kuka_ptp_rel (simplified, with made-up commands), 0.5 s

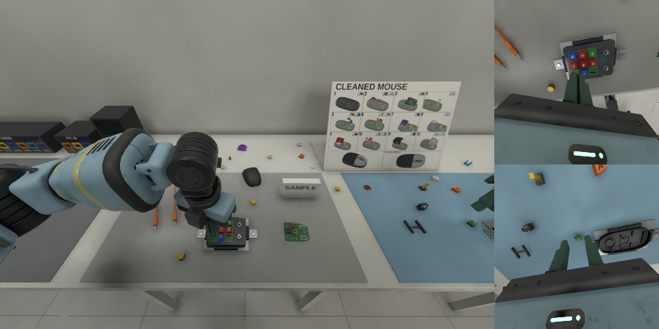R joints 104 78 -70 75 86 -92 -4, 474 -622 67, 1 0 -100, 1 -100 0, 30. L joints 109 28 -79 117 84 -100 65, 418 82 65, -1 0 -100, -38 -92 0, 2. Torso joints 352. Base. Head 0 43. Camera 216 0 456, 73 0 -68, 0 -100 0

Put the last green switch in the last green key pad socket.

R: PTP_REL {A1 -6.69, A2 0.74, A3 -1.83, A4 0.67, A5 1.06, A6 8.29, A7 -0.55}
L: PTP_REL {A1 -1.58, A2 0.28, A3 -1.15, A4 0.03, A5 -2.08, A6 1.13, A7 -0.35}
L: GRIP(0.5)
